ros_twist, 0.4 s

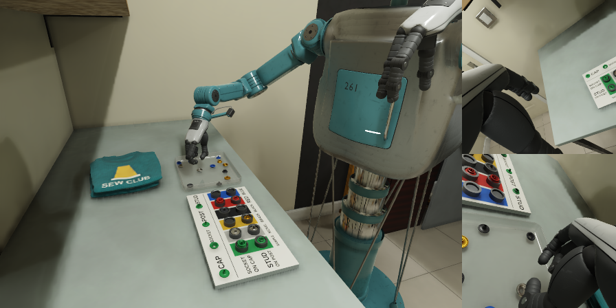R 501 -295 40, 0 9 -100, 87 48 4, 13, tips 17 27 107, 17 66 108, 6 43 74. L 398 222 349, 0 0 -100, -100 0 0, 96, tips 15 12 123, 21 -106 124, 4 -106 125. Base. Camera 866 431 429, -51 -76 -41, -83 56 0

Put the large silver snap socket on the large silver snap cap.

right_twist: {linear: {x: 0.000, y: -0.029, z: -0.024}, angular: {x: 0.05, y: 0.02, z: 0.14}}
right_gripper: {position: 0.013}
right_thumb: {thumb_x: 0.000, thumb_y: 0.000, thumb_z: 0.000}
right_index: {index_x: 0.000, index_y: 0.000, index_z: 0.000}
right_middle: {middle_x: 0.000, middle_y: 0.000, middle_z: 0.000}
left_twist: {linear: {x: 0.000, y: 0.000, z: 0.000}, angular: {x: 0.00, y: 0.00, z: 0.00}}
left_gripper: {position: 0.096}
left_thumb: {thumb_x: 0.000, thumb_y: 0.000, thumb_z: 0.000}
left_index: {index_x: 0.000, index_y: 0.000, index_z: 0.000}
left_middle: {middle_x: 0.000, middle_y: 0.000, middle_z: 0.000}
cmd_vel: {linear: {x: 0.000, y: 0.000}, angular: {z: 0.000}}
